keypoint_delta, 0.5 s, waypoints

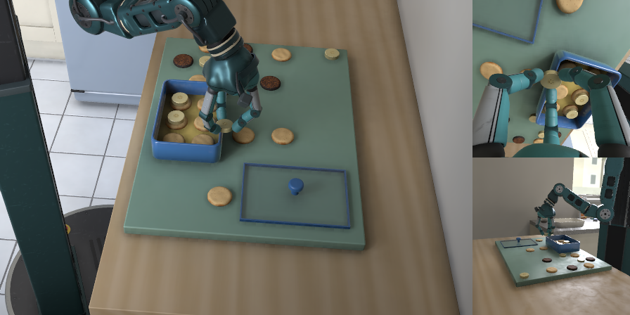R 13 825 891, -6 100 -6, -96 -4 27, 26, tips 0 -22 152, 19 11 152, -18 11 152. Base. Camera 1829, 3 72 70, 100 -4 0

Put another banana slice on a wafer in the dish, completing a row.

R413503510475499495504498489t500503499i497498499m504498498 B500500500
